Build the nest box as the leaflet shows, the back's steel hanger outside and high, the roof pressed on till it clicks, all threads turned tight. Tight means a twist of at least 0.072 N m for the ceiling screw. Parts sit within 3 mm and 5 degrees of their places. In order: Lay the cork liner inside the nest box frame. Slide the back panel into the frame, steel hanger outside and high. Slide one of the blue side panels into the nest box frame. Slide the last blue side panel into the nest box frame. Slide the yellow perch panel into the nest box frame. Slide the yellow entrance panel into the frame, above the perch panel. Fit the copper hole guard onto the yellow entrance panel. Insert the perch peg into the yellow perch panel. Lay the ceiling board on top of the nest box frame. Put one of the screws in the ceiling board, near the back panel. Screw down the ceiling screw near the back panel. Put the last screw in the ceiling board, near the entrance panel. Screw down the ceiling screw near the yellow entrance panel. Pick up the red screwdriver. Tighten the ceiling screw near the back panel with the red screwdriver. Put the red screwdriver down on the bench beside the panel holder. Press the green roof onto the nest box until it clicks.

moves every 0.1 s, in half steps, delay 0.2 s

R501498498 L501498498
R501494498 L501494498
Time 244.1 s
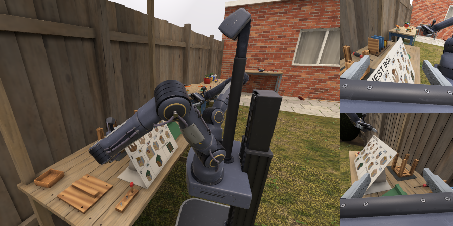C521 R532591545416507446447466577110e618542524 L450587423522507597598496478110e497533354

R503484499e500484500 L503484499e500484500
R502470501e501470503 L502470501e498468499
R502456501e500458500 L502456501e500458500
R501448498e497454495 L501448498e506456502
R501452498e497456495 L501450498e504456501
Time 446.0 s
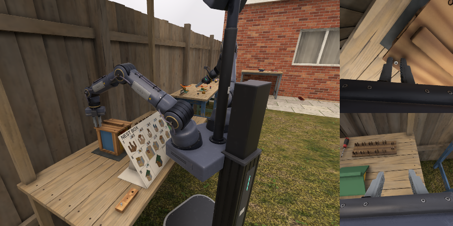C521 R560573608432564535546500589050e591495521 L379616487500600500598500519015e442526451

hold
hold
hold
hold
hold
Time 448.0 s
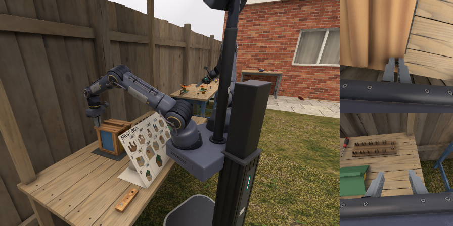C521 R560573608432564535545500589050e591495521 L379616487500600500458500409007e437528442

L502500501502604501500
L502500501502604501500
L502500501500606500500
L502500501500606500500
L502500501501602498500
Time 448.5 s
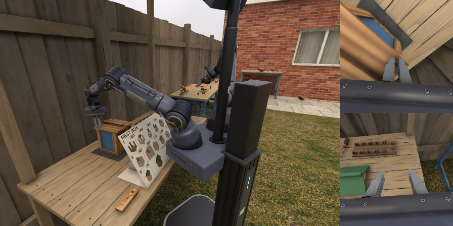C521 R560573608432564535545500589050e591494521 L379616487500600500401500485007e434530438

L502500501503602499500
L502500501502604501500
L502500501502606501500e490516484
L503500499500606500500
L503500499500604500500
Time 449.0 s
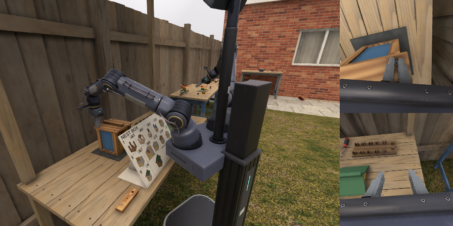C521 R560573608432564535545500589050e591494521 L379616487500600500433500574007e432533435

L503500499500604500500
L503500499502604501500
L503500499502604501500
L503500499500600500515
L500500500500562500500
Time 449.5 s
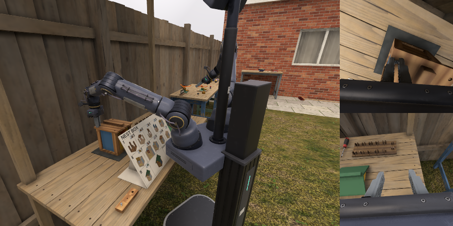C521 R560573608432564535545500589050e591494521 L379616487500600500524500597008e430536431

hold
L502500501502504501500
hold
L501498498
hold
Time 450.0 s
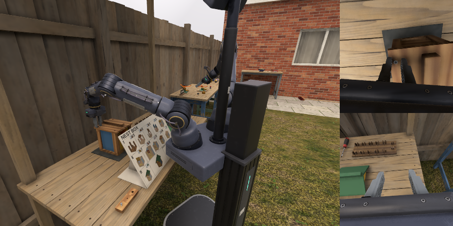C521 R560573608432564535546500589050e591495521 L379617487500600500559500581023e429537430

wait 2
L501486498
L501474498
L503466499
L503466499500492500500
L503478499500454500500e501496504
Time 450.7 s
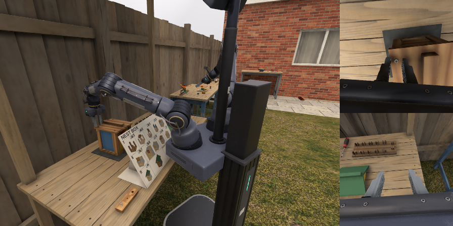C521 R560573608432564535546500589050e591494521 L379614487500600501558500581023e430536430

L501488498498412499500
L501494498500394500500
L501494498500390500500
L503494497500392500500
L503494499500390500500
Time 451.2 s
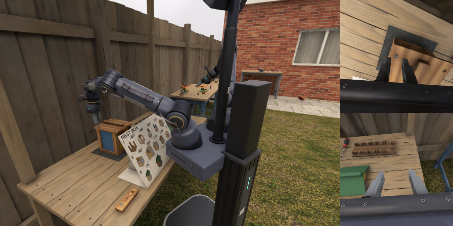C521 R560573608432564535546500589050e591495521 L379609487500600500507500600023e431533431

L502494501500392500500
L501494498500392500500
L501494498500392500500
L501494498500392500500e503496509
L503494499500392500500
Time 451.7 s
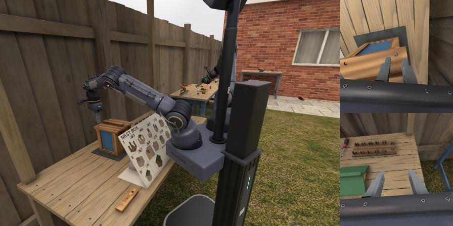C521 R560573608432564535546500589050e591495521 L379608487500600500417500556023e434529434

L503492497501398498500
L504472493501432498500
L509448486500466500500
L515426473500482500500
L523414461500480500500
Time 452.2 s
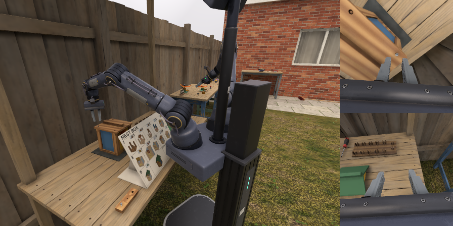C521 R560573608432564535546500589050e591494521 L379604487501600500405501469023e436526436

L531418445500478500500
L539426433500478500500
L544436422500478500500
L548450419498478499500
L550462411498478499500
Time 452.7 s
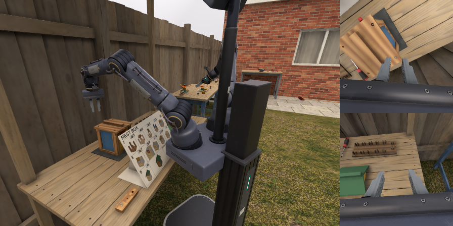C521 R560573608432564535545500589050e591494521 L386584475500600500413500451023e446511426

L551472409501478498500
L551480407501478498500
L553488408500478500500
L554496406500478500500
L554504406498478499500
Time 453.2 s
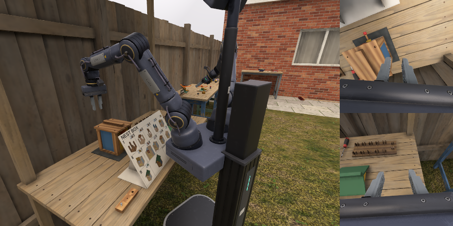C521 R560573608432564535545500589050e591494521 L400574451500600500425500434023e464497410

L551512407499478497500
L552518405501478498500
L553524408500478500500
L553530410500478500500
L549538413500478500500
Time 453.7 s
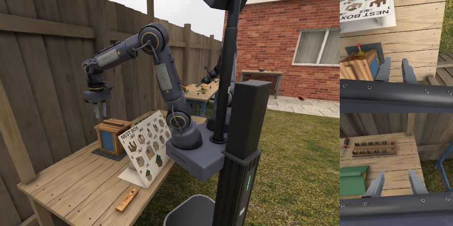C521 R560573608432564535545500589050e591494521 L414576426500600501441501419023e484490402

L548546412498478499500
L545552420498478499500
L544560424500478500500
L541566427500478500500
L537572432500478500500
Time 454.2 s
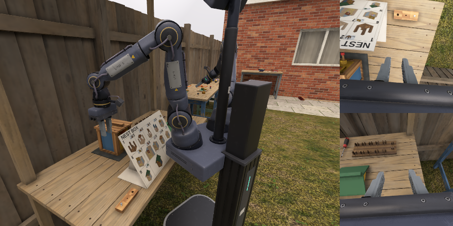C521 R560573608432564535545500589050e591495521 L428588403500600500460500408023e494488402

L534580440498478499500
L530584447498478499500
L526588452500480500500
L524596457500478500500
L519598466500478500500e412546473
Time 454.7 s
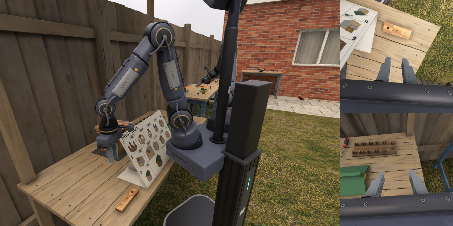C521 R560573608432564535545500589050e591495521 L438609385500600500480500402023e484490402

L516600471500478500500
L511596480499478502500
L508590488499480502500
L506572494500486500500
L504550495500490500500
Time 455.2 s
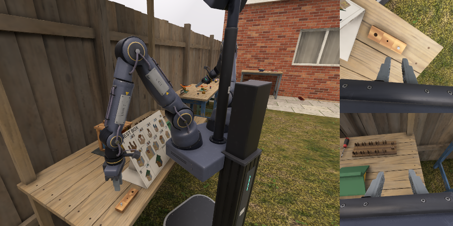C521 R560573608432564535545500589050e591495521 L443636377500600500501500400023e460504394

L501524498
hold
hold
hold
L501516498500498500500
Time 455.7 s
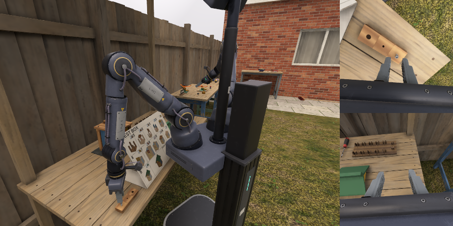C521 R560573608432564535545500589050e591495521 L443649376500600500509500400023e453513388

L501534496
L501534496499500502500
L501526498
hold
L502502501
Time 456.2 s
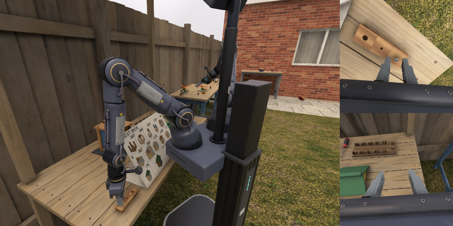C521 R560573608432564535545500589050e591495521 L443654375500600500510500400023e450518384

hold
L503500499500500500478
hold
hold
hold
hold
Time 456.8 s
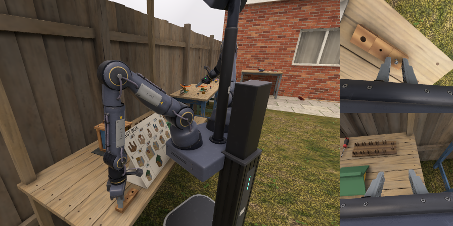C521 R560573608432564535546500589050e591495521 L443656376500600500510500400023e450520383

hold
hold
hold
L500476500
L500450500
L501428503
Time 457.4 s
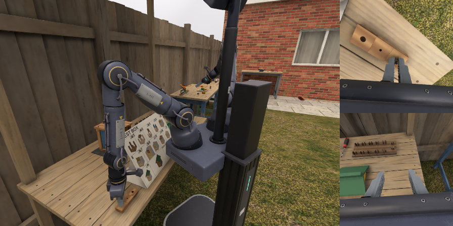C521 R560573608432564535546500589050e591495521 L443656375500600500510500400007e450520383

L501412504
L501400511501498498500
L499396515
L498398525500498500500
L498400533500498500500
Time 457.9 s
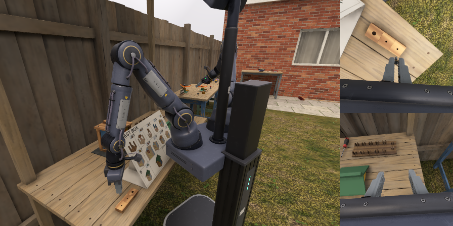C521 R560573608432564535546500589050e591494521 L443635377500600500510500401007e461503395

L495402541
L496408545501498498500
L493412554
L492418563500498500500
L491422573500496500500
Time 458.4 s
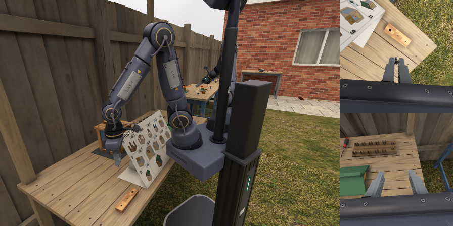C521 R560573608432564535546500589050e591494521 L442608387500600500512500401007e489489402

L489430578
L487438584e526500498
L489444587
L489452591503498499500
L487456597
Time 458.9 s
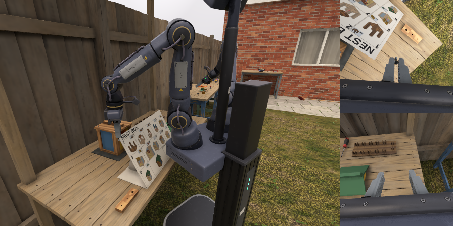C521 R560573608432564535546500589050e591495521 L439588407500600499514499401007e505487400

L487466597502498501500
L487474597
L486478601502498501500
L485484603
L487490603500498500500
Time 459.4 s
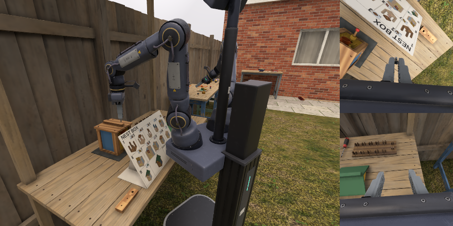C521 R560573608432564535546500589050e591495521 L435577434500600499516499401007e499488399

L487496603500496500500
L486504601
L487512603
L488520601502498501500
L487528599
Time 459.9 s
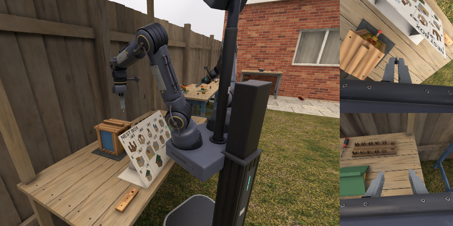C521 R560573608432564535546500589050e591495521 L431575463500600499518499402007e478492405

L488538595502498501500
L490548589502498501500
L488560580502498501500
L490570570
L493578554502498501500e457546555
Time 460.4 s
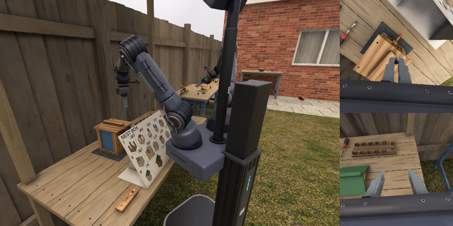C521 R560573608432564535546500589050e591495521 L427584490500600499520499402007e458501422

L495580536e463544543
L496566520
L499546510
L501524503
hold
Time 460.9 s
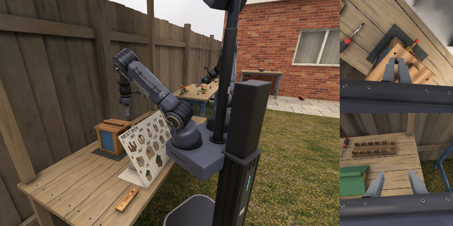C521 R560573608432564535546500589050e591495521 L425605504500600500521500402007e447512437

L501498498500498500500
hold
hold
hold
hold
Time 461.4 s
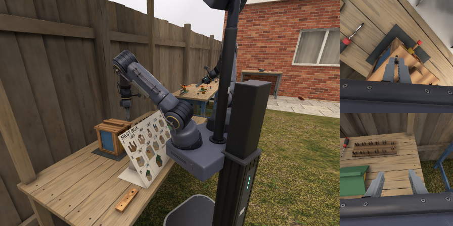C521 R560573608432564535546500589050e591495521 L425608505500600500522500402007e446514438

L499498496
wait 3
L499506497
L497510497
L497510497500502500500
L499508497
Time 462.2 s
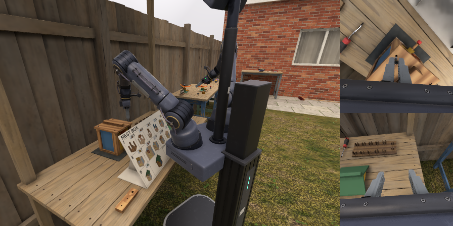C521 R560573608432564535545500589050e591495521 L425608505500600500522500402007e446514438

L501508498
L503508499
L503508499
L501508498
hold
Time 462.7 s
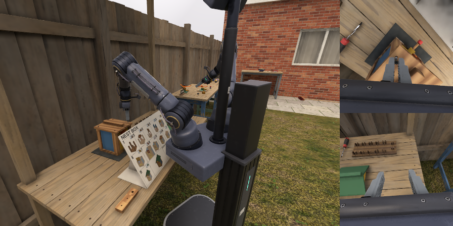C521 R560573608432564535546500589050e591495521 L424611505500600500521500402007e445515439

hold
hold
L501504498
L501508498
L501510498
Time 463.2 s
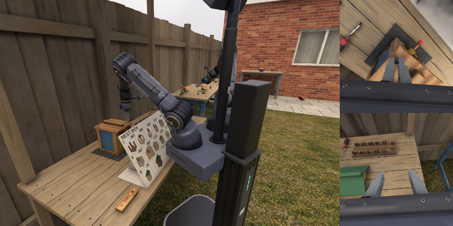C521 R560573608432564535546500589050e591495521 L424612505500600500521500402007e445515439

L501508498
hold
L501506498
hold
hold
L501500498
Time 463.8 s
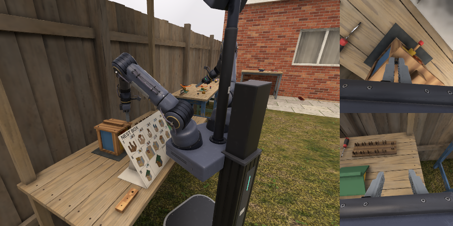C521 R560573608432564535545500589050e591495521 L424614505500600500521500402007e444516440

L501496498
hold
L500498500
L500502500
L500506500
hold
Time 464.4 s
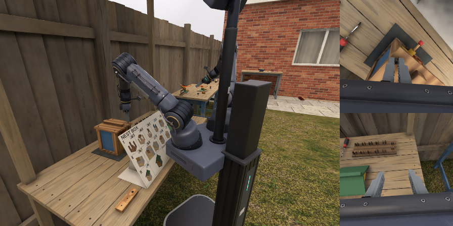C521 R560573608432564535546500589050e591495521 L424614505501600500521500402007e444516440

hold
L501500496
L501496496
hold
L501498496
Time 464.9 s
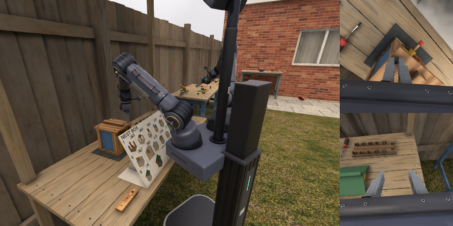C521 R560573608432564535546500589050e591495521 L424614505500600500521500402007e445516440

L501502496
L501506496
hold
L501502498
hold
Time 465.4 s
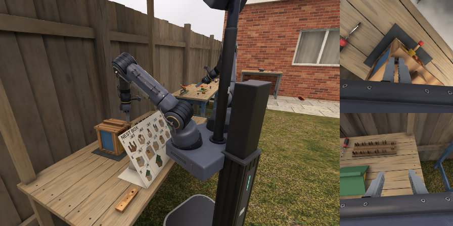C521 R560573608432564535546500589050e591495521 L424615504500600500521500402007e445516440

hold
L501502498
L501506498499506502500
L501504496500542500500
L501502496500580500500e482518486
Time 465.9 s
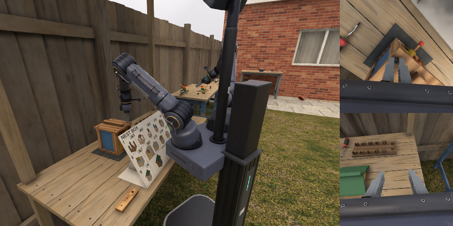C521 R560573608432564535546500589050e591495521 L424615504500600500521500402008e444516440

L501502496500598500500
L501502496500602500500
L501502496500602500500
L501502496500600500500e480522489
L501502496498602499500
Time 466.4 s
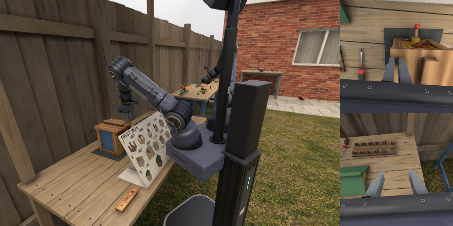C521 R560573608432564535545500589050e591495521 L424615505500600500445500416007e441519437

L501502496498602499500
L501502496500602500500
L501502496500602500500e483524488
L501502496500602500500
L501502496500600500500
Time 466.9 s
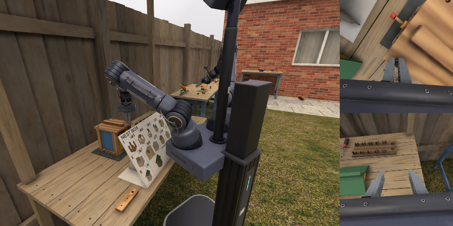C521 R560573608432564535545500589050e591494521 L424615505500600500400500497007e437524434

L501502496498602499500e485524493
L501502496498600499500
L501502496500600500500
L501502496500600500500e485524493
L501502496500602500500
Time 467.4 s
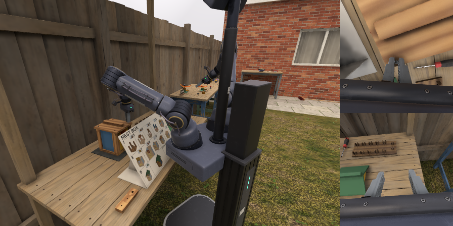C521 R560573608432564535545500589050e591495521 L424615504500600500440500580007e433530431

L501502496500602500500
L501502496500602500500e489526494
L501502496500600500500
L501502496500602500500
L501502496500602500500e489524496
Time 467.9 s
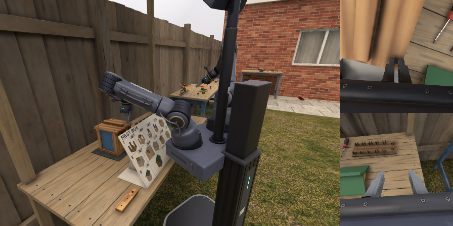C521 R560573608432564535546500589050e591495521 L424615504500600500531500595007e430535429

L501502496500600500500
L501502496500594500510
L501502496500558500508
L501502496500520500500
hold
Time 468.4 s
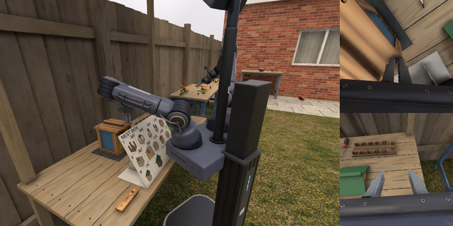C521 R560573608432564535545500589050e591494521 L424615504500600500594500535007e428540428

hold
hold
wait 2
L501496498500454500500e501498504
L501496498500410500500
L501496498500394500500
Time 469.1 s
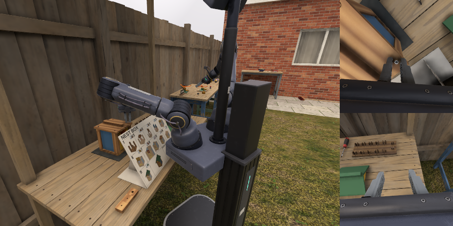C521 R560573608432564535545500589050e591494521 L424616504500600500595500531015e428540427

L503498499500392500500e509482511
L502498501500392500500
L501498498500394500500e508484507
L501498498500394500500
L501500498499392502500
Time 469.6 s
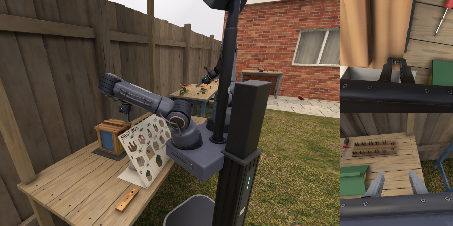C521 R560573608432564535546500589050e591495521 L424616504500600500529500596015e430535429

L501498498499394502500e510482509
L503498499500394500500
L501498498502394501500
L501498498502392501500
L501498498500392500500e511486510
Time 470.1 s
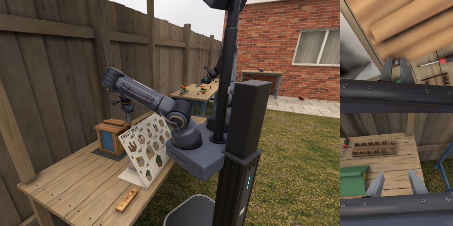C521 R560573608432564535546500589050e591494521 L424616504500600500435500576015e433530431

L501498498500394500500
L501500498500394500500
L503498499500394500500
L501498498502392501500e511486510
L501498498502392501500
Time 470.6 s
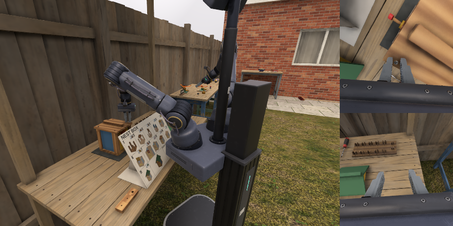C521 R560573608432564535546500589050e591495521 L424615504500600500401499484015e437524434

L501500498501392498500
L501498498500392500500
L501498498500394500500e515484513
L503498499502394501500
L501500498500394500500
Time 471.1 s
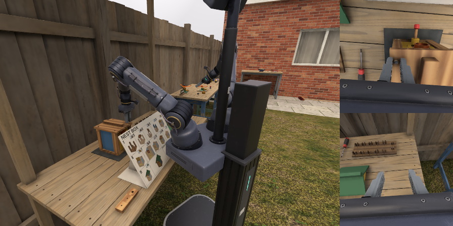C521 R560573608432564535546500589050e591495521 L424616504500600500462500407015e441519438

L501498498500392500500e516488516
L501498498500392500500
L503498499502394501500
L501498498502392501500
L501498498500402500500e512492514
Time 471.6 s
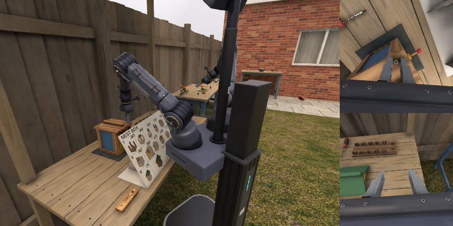C521 R560573608432564535546500589050e591495521 L424616504500600500559500419015e446515441

L501500498500440500500
L501500498500480500500
hold
L501498498500500500485
hold
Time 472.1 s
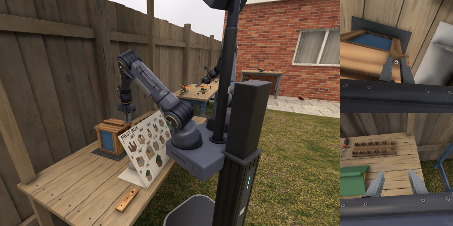C521 R560573608432564535546500589050e591494521 L424615504500600500597500475015e449512444

hold
hold
hold
hold
L501500496500508500500
L501500496500546500500
